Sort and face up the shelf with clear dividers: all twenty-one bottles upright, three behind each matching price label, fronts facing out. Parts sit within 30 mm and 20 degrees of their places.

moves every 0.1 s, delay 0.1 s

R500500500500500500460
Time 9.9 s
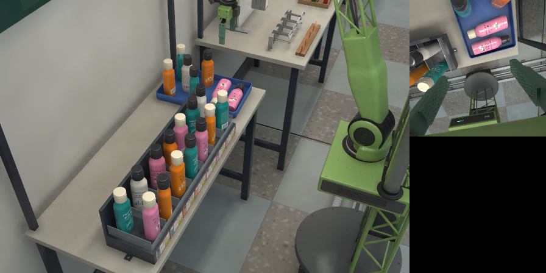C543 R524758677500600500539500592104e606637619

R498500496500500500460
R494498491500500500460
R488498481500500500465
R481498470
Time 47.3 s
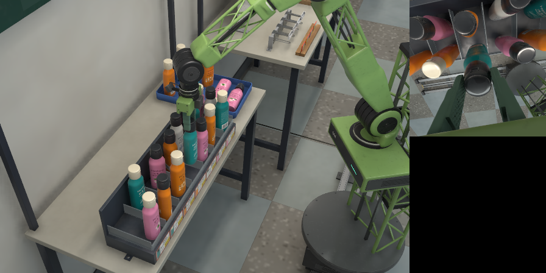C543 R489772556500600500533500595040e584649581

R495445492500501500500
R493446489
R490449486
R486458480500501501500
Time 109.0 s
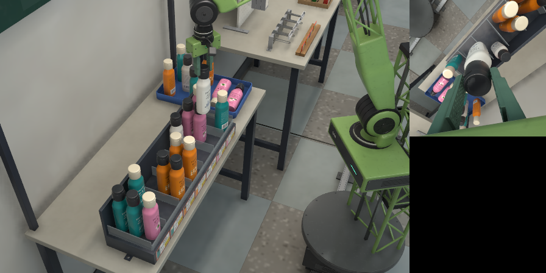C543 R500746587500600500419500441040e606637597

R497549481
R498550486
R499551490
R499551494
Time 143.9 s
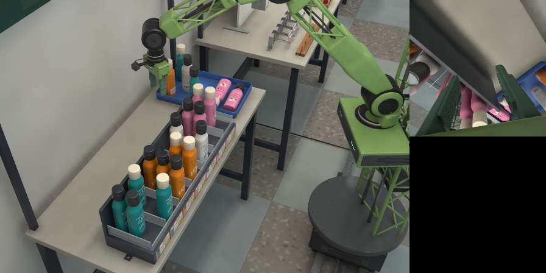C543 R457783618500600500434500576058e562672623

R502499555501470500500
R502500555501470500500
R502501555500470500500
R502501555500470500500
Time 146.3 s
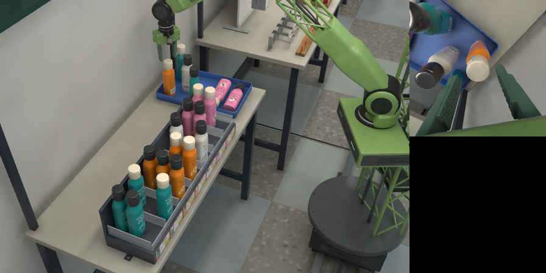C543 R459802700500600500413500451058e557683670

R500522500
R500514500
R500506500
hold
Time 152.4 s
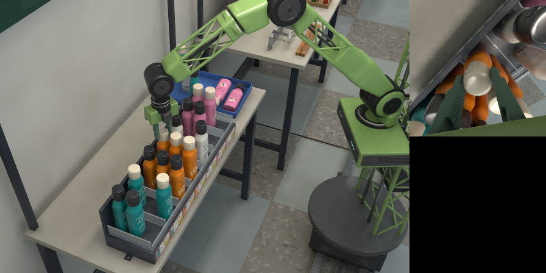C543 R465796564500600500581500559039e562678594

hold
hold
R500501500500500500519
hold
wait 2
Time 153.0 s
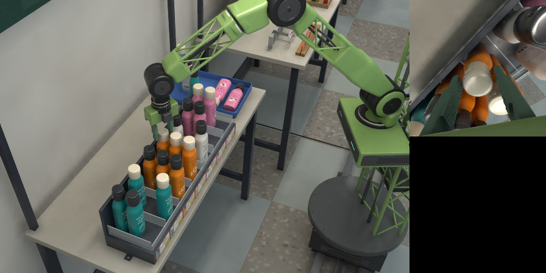C543 R465796564500600500581500559057e562678594

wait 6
R500501500
hold
hold
hold
R500492500
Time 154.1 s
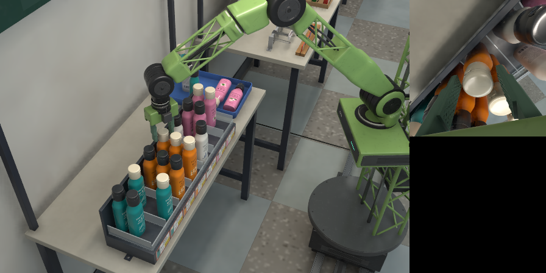C543 R465796564500600500581500559058e562678594

R500484501
R501475502500499500500
R501473505500498500500
R504477519500497500500
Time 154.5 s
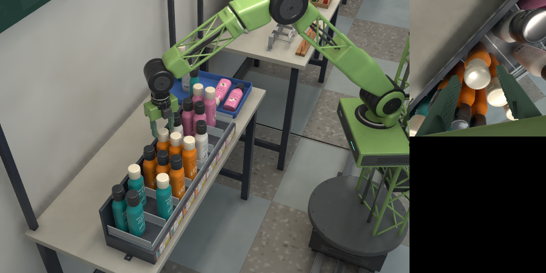C543 R465790564500600500581500559058e564676595

R507486535500495500500
R509493548500492500500
R512496553500489500500
R512498555500488500500
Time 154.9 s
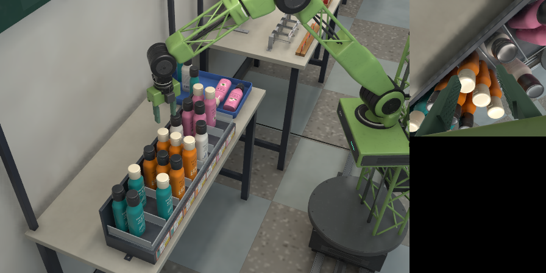C543 R468783580500600500574500567058e569668606

R511499555500487499500
R512500555501487499500
R512500556501487500500
R512499555500486500500
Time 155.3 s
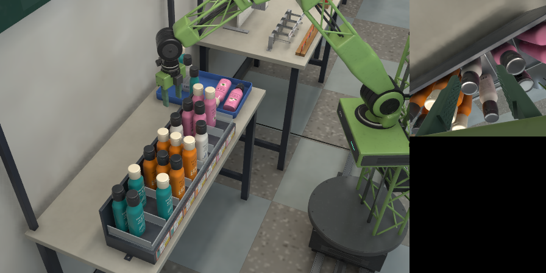C543 R472783601500600500562500579058e572664616

R511500555500486500500
R511500555500487500500
R512499555501487500500
R511500556501487500500
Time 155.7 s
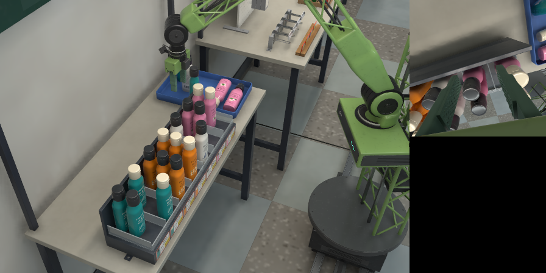C543 R477783625500600500544500590058e576660628

R512502555500487500500
R512502556500487500500
R511503555501487500500
R511506555501487499500
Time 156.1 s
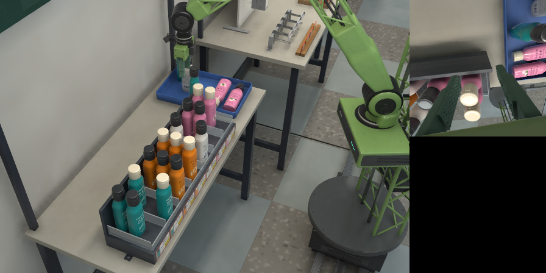C543 R482783649500600500526500597058e579658641

R512508554500487499500
R511513553500489500500
R511517550501492500500
R508521541501495500500
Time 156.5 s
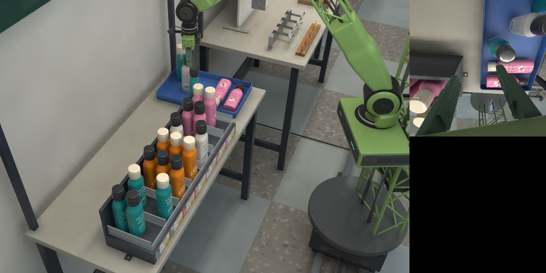C543 R486787673500600500507500600058e580659653

R506523529500497500500
R504520516500498500500
R502514507
R500507502
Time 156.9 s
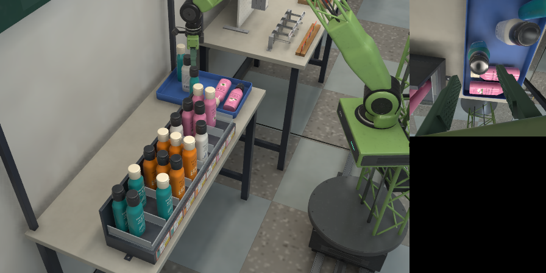C543 R489796686500600500501500600058e577663661

hold
hold
hold
R500506499
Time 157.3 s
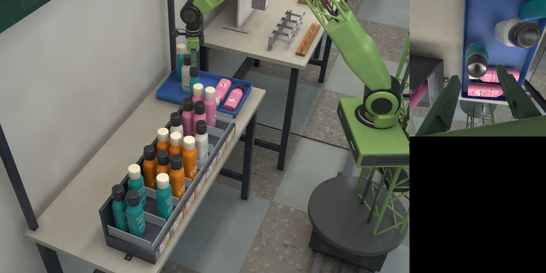C543 R489798687500600500501500600058e577663662

R500514499
R500523499
R500527500
R500522500
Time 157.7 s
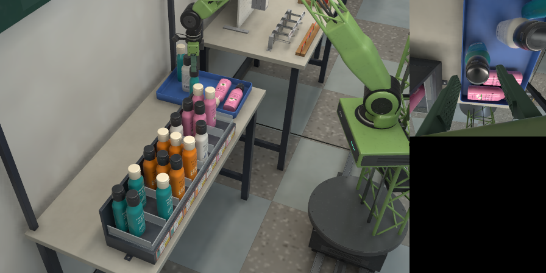C543 R489805686500600500501500600058e574666662

R500514500
R500506500
hold
hold
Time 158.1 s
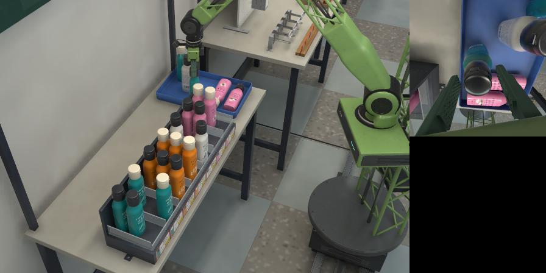C543 R489810686500600500501500600058e571668663

R500499500500500500472
hold
hold
hold
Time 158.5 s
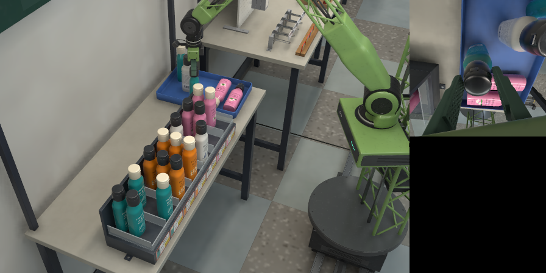C543 R489810686500600500501500600041e571668663

hold
hold
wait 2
R500493500
R500483500
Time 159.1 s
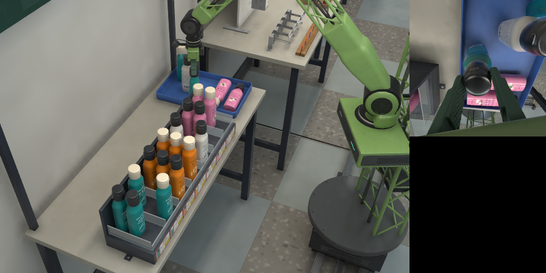C543 R489809686500600500501500600040e571668663

R500468499500502501500
R499455499500504500500
R498447498500507500500
R497445497500511500500
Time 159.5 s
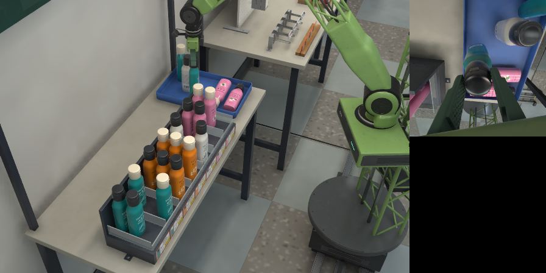C543 R489795686501600500505500600040e576663661

R496445495500514501500
R495445493501516501500
R493445491500518500500
R491447489500518500500
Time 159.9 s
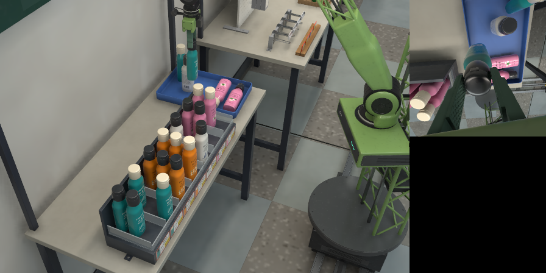C543 R487771684500600501527499596040e585656657

R487449486500517500500
R484451480500517501500
R479458476500517501500
R477466472500517500500
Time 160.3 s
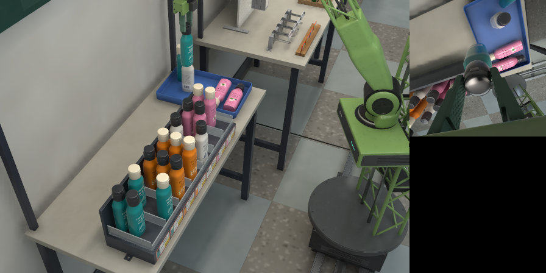C543 R481750676500600500551500586040e589653653

R472478466500516500500
R469490462500516500500
R467497460500515500500
R467499460500513501500
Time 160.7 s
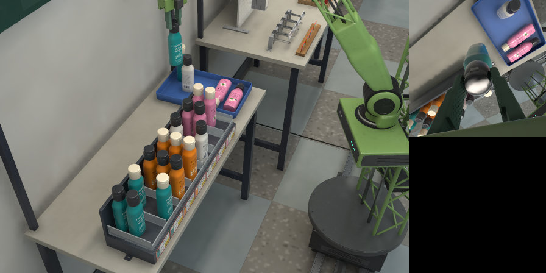C543 R469742661501600500571499571040e583656646

R471499465500509501500
R477499471500505500500
R484500480500502500500
R490500488
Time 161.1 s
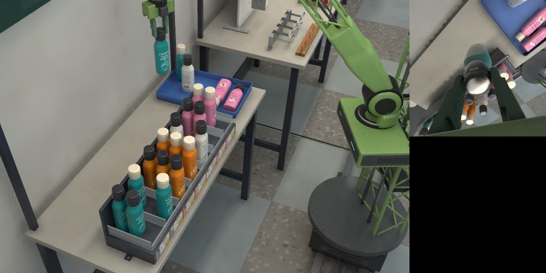C543 R457742647501600500579499562040e573663640

R496498495
hold
hold
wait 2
B501502503
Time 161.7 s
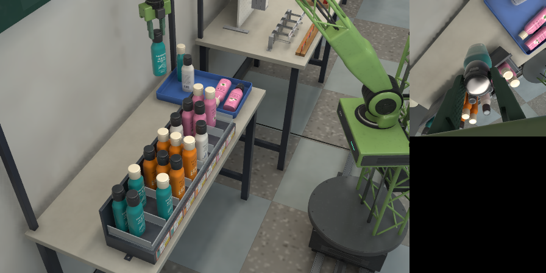C543 R456742645500600500579500562040e570665638

B504508514
B509518529
B514527543
B518534555
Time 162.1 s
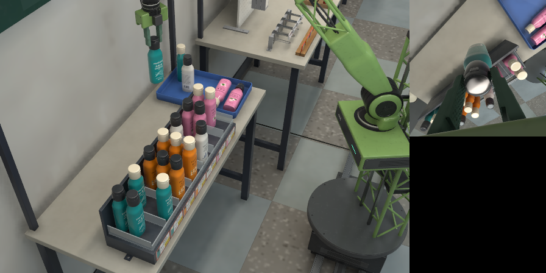C543 R453742626500600500575500566040e569665629

B522539564
B527541570
B530541572
B531539571
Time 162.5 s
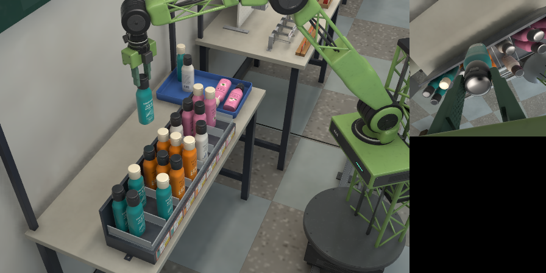C543 R450742552500600501559499581040e562665577

B531534566
R500499501 B528528558
B523522547
B517515534
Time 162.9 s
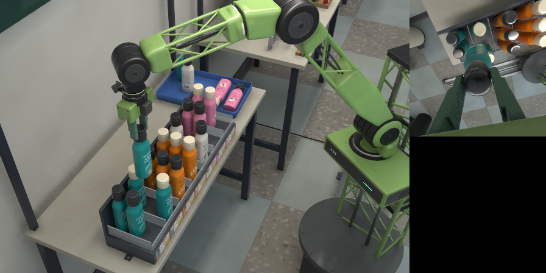C543 R456742500500600501545499589040e562665547

B510507519
hold
hold
hold
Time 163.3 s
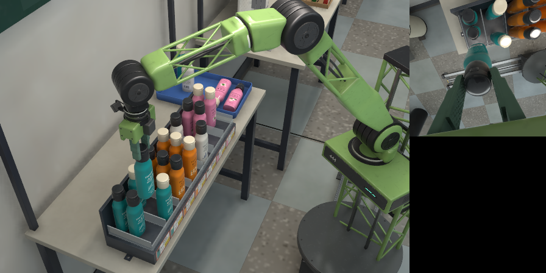C543 R458742485500600501540499592040e563665533

hold
hold
hold
R500505499
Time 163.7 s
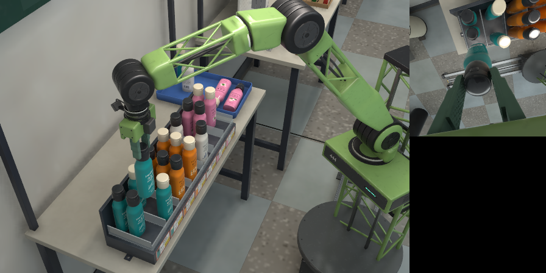C543 R458742486500600500540500592040e563665534

R499513498
R499526497
R499537498
R500546499
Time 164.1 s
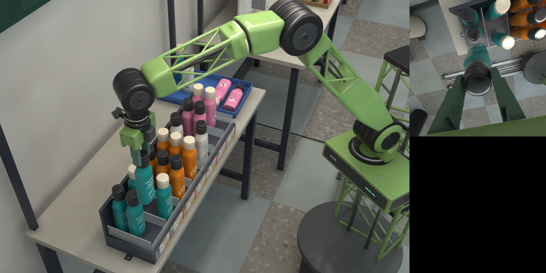C543 R458750484500600500540500592040e562666533

R500549500
R500550500
R500549500
R501548500
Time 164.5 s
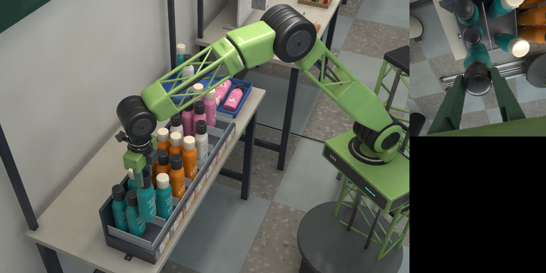C543 R458772484500600500540500592040e558670531

R501546500
R501539500
R500532500
R500521500
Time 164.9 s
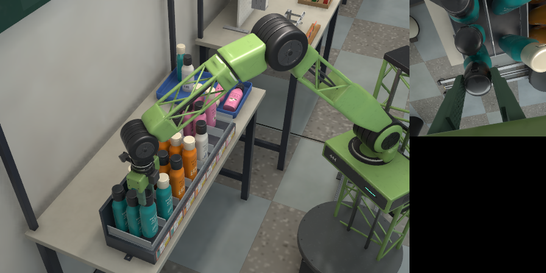C543 R458793484500600500540500592040e551677528

R500512501
R501504501
hold
hold
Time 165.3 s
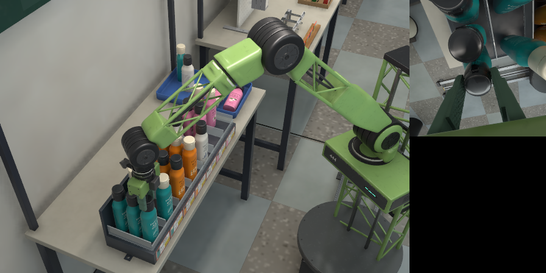C543 R458796484500600500540500592040e550678527

hold
R500500500500500500519
hold
hold
hold
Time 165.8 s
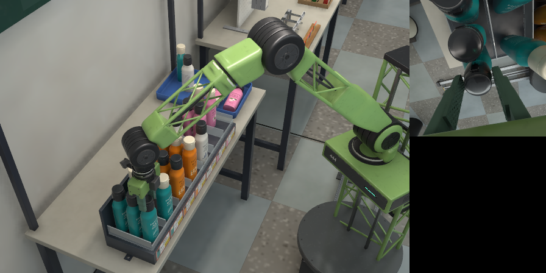C543 R458796484500600500540500592052e550678527

hold
hold
R500495500
R500488500500498500500
R500479500500491500500
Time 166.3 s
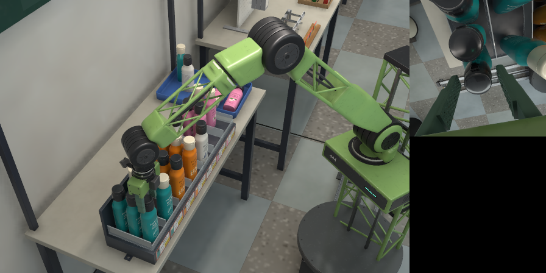C543 R458794484500600500539500592059e551677528

R500473502500483500500
R501473510500479500500
R501478517500478500500
R501488521500480500500
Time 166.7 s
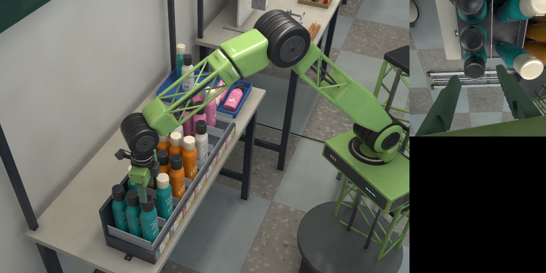C543 R458784487500600500516500599059e554674530

R502496521500484500500
R502500517500490500500
R501501511
R500500505
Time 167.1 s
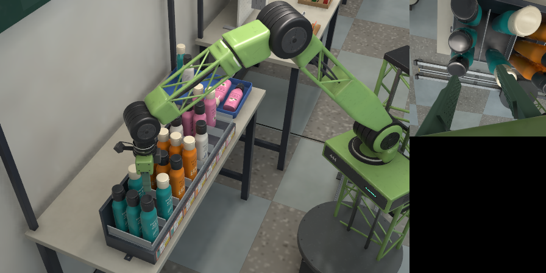C543 R459782495500600500495500600059e556670535

hold
hold
hold
B498499497
B494496489
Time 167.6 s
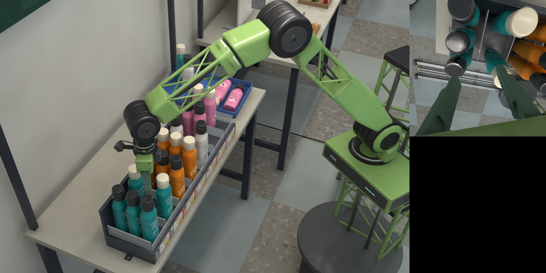C543 R459782496500600500496500600059e556670536

B488491477
B481486464
B475480453
R500499500500499500500 B470475444
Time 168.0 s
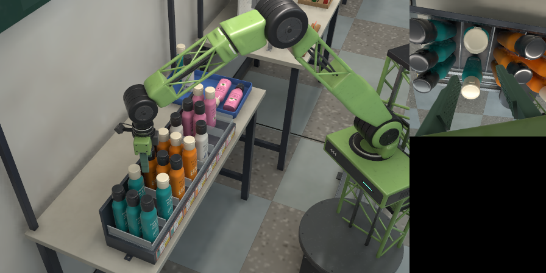C543 R455782521500600501504499600059e555670549

R500500501 B467471436
R501499500500500500500 B465466430
B465462425
B466458422
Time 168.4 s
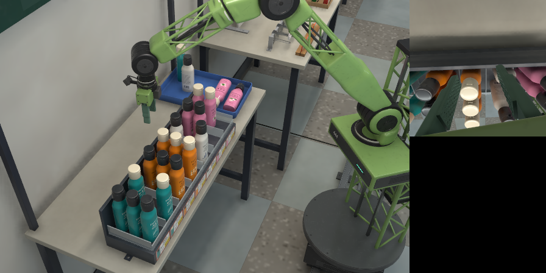C543 R453782584500600501523499597059e557670589

B468457422
B471456424
B475456428
B480459433
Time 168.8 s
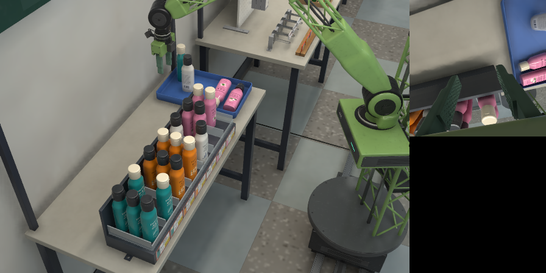C543 R462782660500600500545500590059e565670641

B484463441
B488469450
B492475460
B495482471
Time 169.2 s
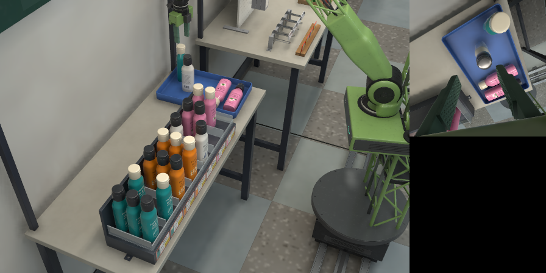C543 R477782714500600500559500581059e576670681

B498490484
hold
hold
hold
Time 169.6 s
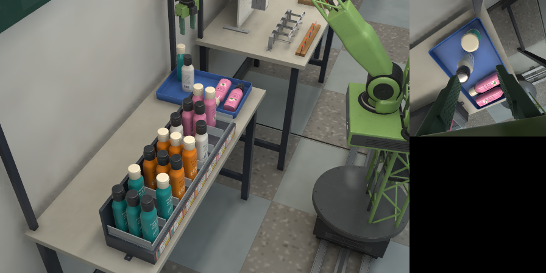C543 R481782727500600500562500578059e580670693

hold
hold
hold
R496498503
R491497506
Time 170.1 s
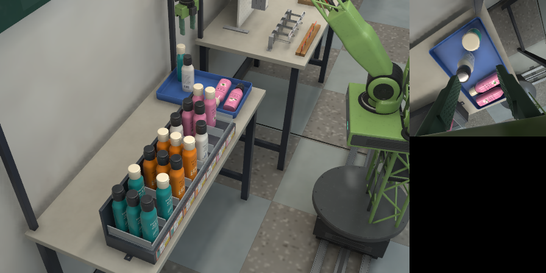C543 R481782727500600501562499578059e580670693

R486501509
R483506510
R485518509
R489528507500501500500
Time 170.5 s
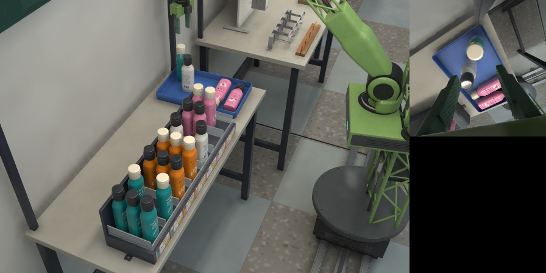C543 R474785731500600500562499578059e574676696

R494531504
R497527502
R499519501
R500512501
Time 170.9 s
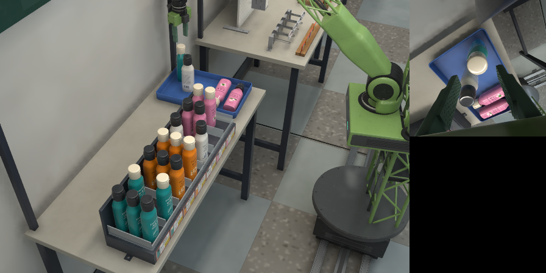C543 R472796732501600500563499578059e569681698

R500505500
hold
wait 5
R500500499
hold
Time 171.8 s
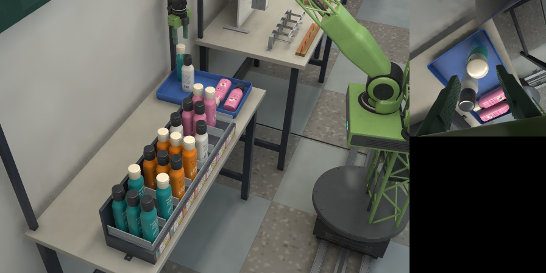C543 R472798732500600500563499578059e569682698

hold
hold
R500507501
R500515501
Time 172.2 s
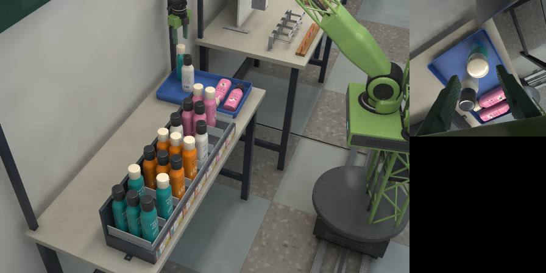C543 R472798732500600501563499578059e569682697

R500523501
R501527500
R501522500
R500514500
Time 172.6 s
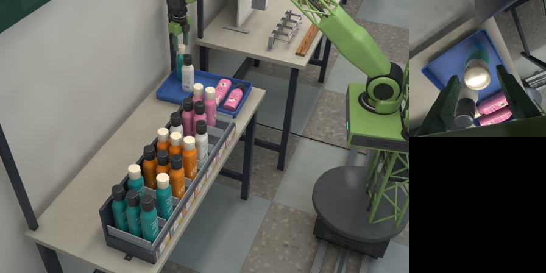C543 R472809732500600500563499578059e566686699

R500506500
hold
hold
R500500500500501500472
hold
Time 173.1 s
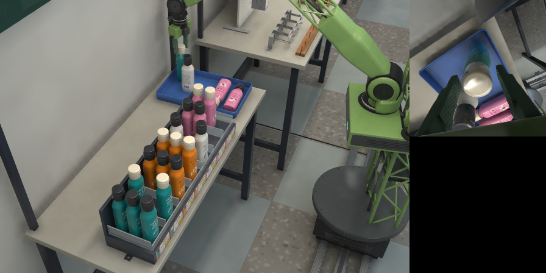C543 R472810732500600500563499578059e565687699

R500500500
hold
hold
hold
